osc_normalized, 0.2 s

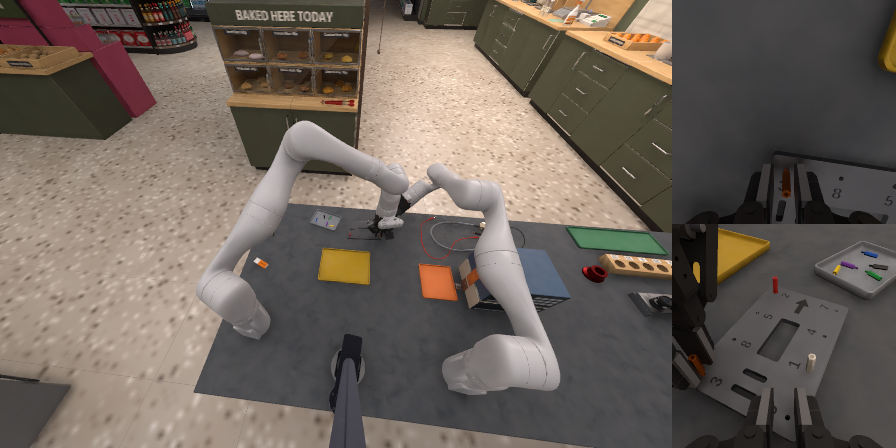R 593 -37 29, -49 67 -56, 80 60 1, 14. L 511 -42 40, 4 1 -100, -35 94 -1, 14. Camera -87 17 820, 61 14 -78, 22 -98 0

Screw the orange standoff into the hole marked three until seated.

[0.000, 0.000, 0.000, 0.000, 0.000, 0.000, 0.67, 0.004, 0.003, 0.002, -0.021, 0.039, 0.031, 1.00]
